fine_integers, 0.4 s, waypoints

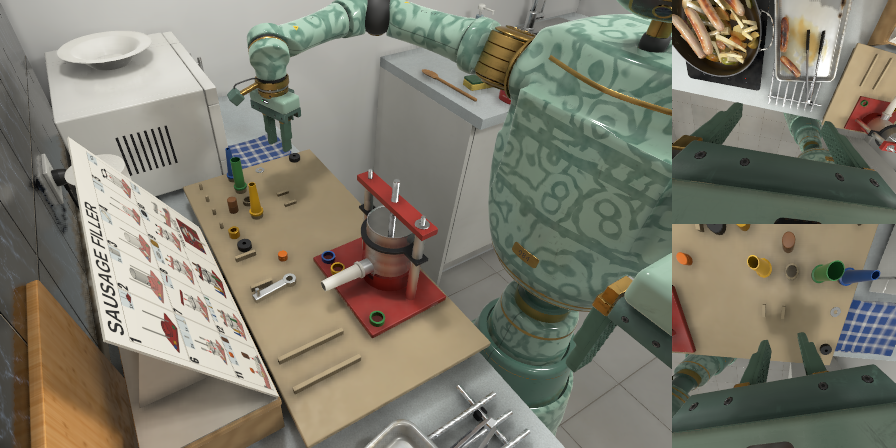R 441 -480 205, -1 1 -100, 31 -95 -2, 38. L 476 324 413, 0 0 -100, 0 -100 0, 110. Base. Camera 741 335 730, -35 -65 -67, -87 48 -1
44062,-48016,20504,-30874,-4949,76,3831,47636,32415,41263,31411,12,6,11000,0,0,0

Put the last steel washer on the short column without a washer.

45979,-59629,10356,-31387,-125,-50,3832,47657,32443,41239,31414,13,1,11000,2,13,0
